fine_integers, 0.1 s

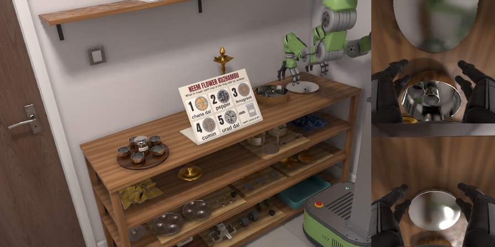R 560 -265 86, 0 0 -100, -100 -1 0, 99, tips 18 -58 146, 18 58 146, -18 58 147, -18 -58 146. L 560 -16 88, 0 0 -100, -100 0 0, 99, tips 19 57 146, 18 -58 146, -18 -58 146, -18 58 146. Base. Camera -931 1531 883, 79 -42 -45, -51 -86 -9
56033,-26506,8607,22252,-22137,-19,9921,1842,-5762,14631,1842,5759,14650,-1842,5782,14687,-1842,-5780,14641,55955,-1594,8770,-22206,22214,33,9915,1888,5741,14638,1842,-5774,14641,-1842,-5757,14622,-1842,5770,14636,0,0,0

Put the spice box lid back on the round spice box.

55807,-26452,8105,22253,-22137,-25,9971,1842,-5804,14711,1842,5790,14646,-1842,5811,14683,-1842,-5790,14709,55854,-1622,8186,-22208,22211,36,9944,1884,5754,14635,1842,-5795,14624,-1842,-5778,14605,-1842,5797,14632,-6,6,0
